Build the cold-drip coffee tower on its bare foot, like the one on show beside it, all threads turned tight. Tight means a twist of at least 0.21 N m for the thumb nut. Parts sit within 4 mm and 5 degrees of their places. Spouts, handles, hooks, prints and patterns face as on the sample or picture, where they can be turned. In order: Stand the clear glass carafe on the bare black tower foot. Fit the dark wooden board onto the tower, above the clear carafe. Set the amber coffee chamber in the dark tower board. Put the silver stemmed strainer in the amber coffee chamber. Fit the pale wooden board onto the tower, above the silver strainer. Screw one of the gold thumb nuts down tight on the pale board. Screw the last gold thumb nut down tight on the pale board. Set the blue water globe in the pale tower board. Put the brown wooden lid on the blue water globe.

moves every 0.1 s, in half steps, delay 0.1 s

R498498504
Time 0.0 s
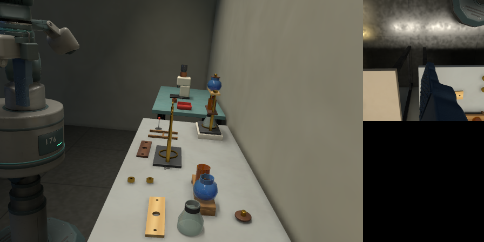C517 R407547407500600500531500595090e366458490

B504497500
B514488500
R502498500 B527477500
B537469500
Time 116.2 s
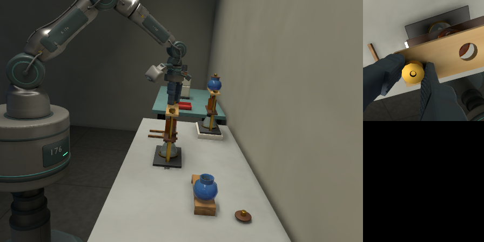C517 R496577572500600499435499424027e418468541

R492498513500622500500
R496498514500622500500
R498498514502622498500
R503498512502622498500
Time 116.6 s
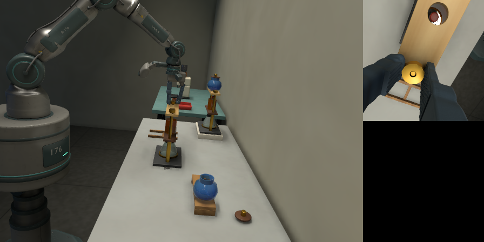C517 R495577575499600499400499499027e418468542

R505498513502620498500
R507498511502620498500
R509498507500620498500
R509498505500622498500
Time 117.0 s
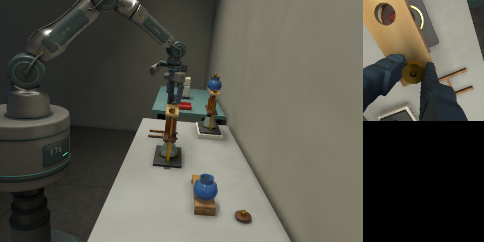C517 R496577577499600500433500575026e419469544

R510498503500622498500
R510498499500620498500
R510498497500620498500
R511498493498620498500
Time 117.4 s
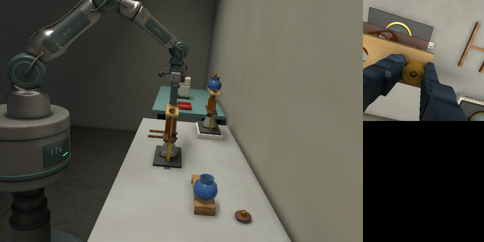C517 R498577578499600500512500599026e420471544

R509498491498622498500
R507498489498622498500
R503498488498616500500
R501498490498588500500
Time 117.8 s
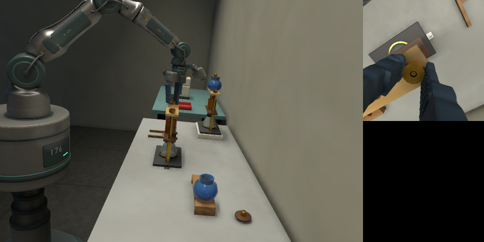C517 R501577577500600501582500557026e422471543

R499498492498560500500
R499498494498544500500
R497498494498540500500
R496498496498540500500
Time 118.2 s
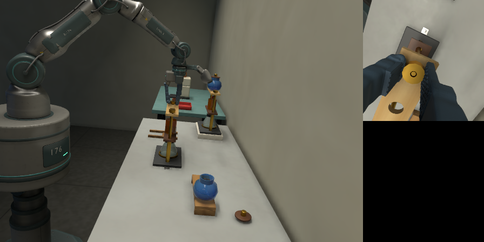C517 R501577575500600501599500510026e422471543

R497498494498544500500
R495498491498572500500
R493498489498600500500
R491498489500618500500
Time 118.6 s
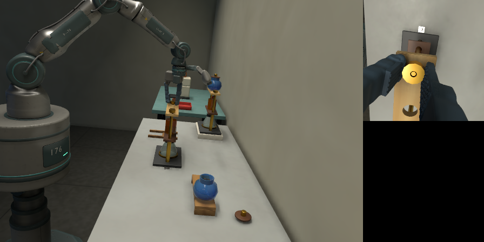C517 R501577574500600500597500475026e421471542

R489498489500612500500
R491498493500574502500
R494498497500530502500
hold
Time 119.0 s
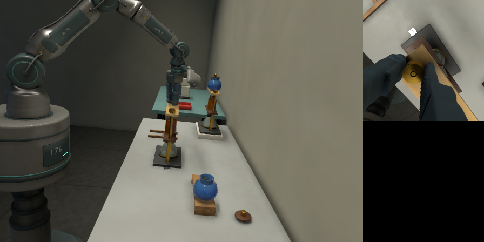C517 R500577572501600500557500417026e420470541

hold
R498496496500500500512
R501496494500492500500
R506496499500454500500
R509496505500410500500
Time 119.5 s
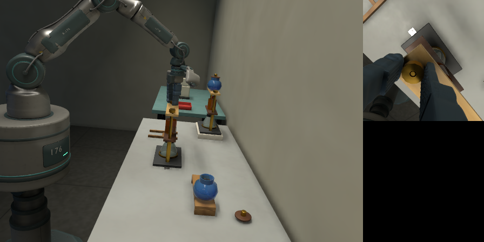C517 R500577572500600500558500419036e421470541

R507496513500384500500
R504496515500378500500
R500496516500378500500
R498496516502380500500
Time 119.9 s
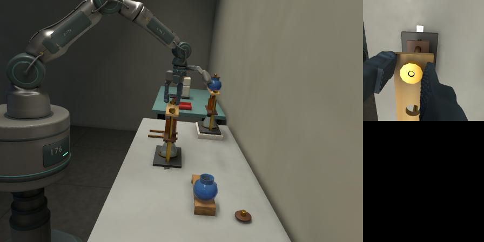C517 R502577574500600500599500484038e422471542

R492498515502380500500
R490498513502380500500
R487496513502378500500
R485496510502378500500
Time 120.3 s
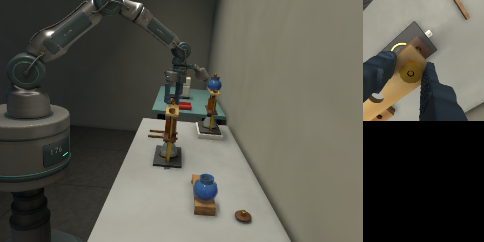C517 R501577578500600500578500563038e422472544

R481496506502380500500
R482498502502380500500
R482496500502380500500
R480498496502380500500
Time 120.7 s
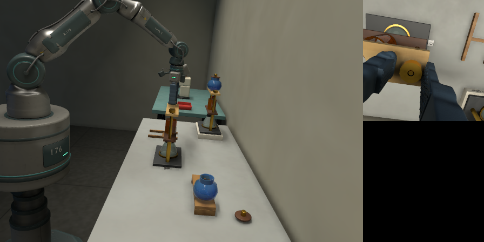C517 R498577579500600500504500600038e420471544

R481496494500380500500
R483496490500378500500
R487496488500378500500
R488498483500380502500
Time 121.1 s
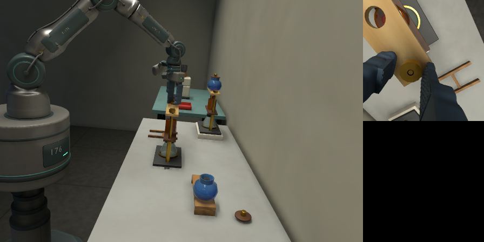C517 R495577578500600500428500569038e418468544

R490498481500380502500
R494496481500380500500
R498496482500380500500
R502496482500380500500
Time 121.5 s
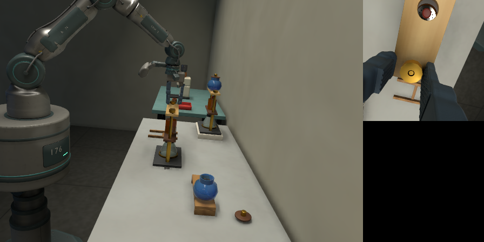C517 R494577575500600500400500492038e417467542

R506498485500378500500
R508498487500378500500
R509498489498378500500
R511496489498388500500
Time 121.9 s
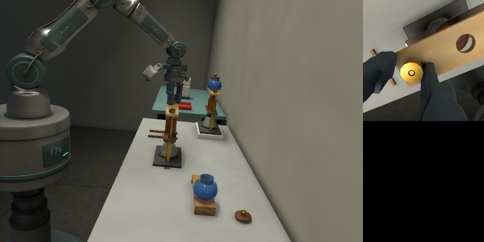C517 R495577572500600500440500420038e418467541

R507496493500426498500
R502496496
hold
hold
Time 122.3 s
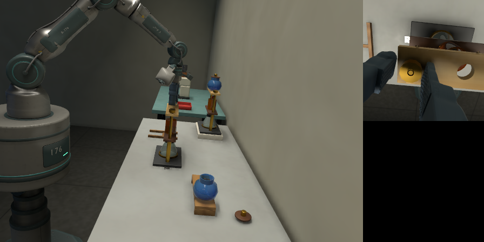C517 R497577571500600500480500402038e419468540

R498498504500500500476
R499498506
hold
R498496500500508500500
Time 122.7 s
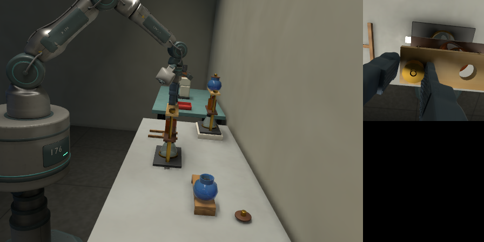C517 R497577572500600500480500402026e419468541

R494496501500548500500
R489498505500592500500
R487498507500618500500
R489498509500622500500
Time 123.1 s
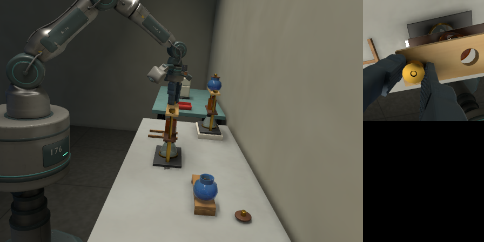C517 R496577572500600500442500418026e419468541

R491498511500622500500
R493498511500620500500
R496498514500620500500
R499498512500620500500
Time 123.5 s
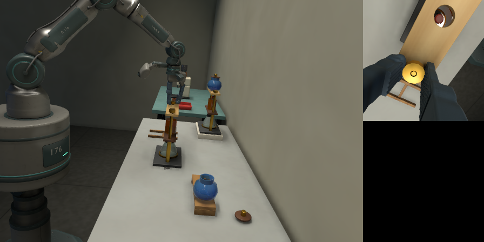C517 R495577575500600500401500489026e418467542

R501498512500622500500
R505498511500622500500
R507498509500620498500
R509498507500620498500
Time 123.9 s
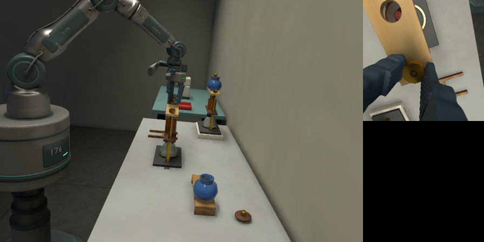C517 R496577577499600500426500568026e419469543

R509498505500620498500
R510498503500620498500
R510498499500620498500
R510498497498622498500
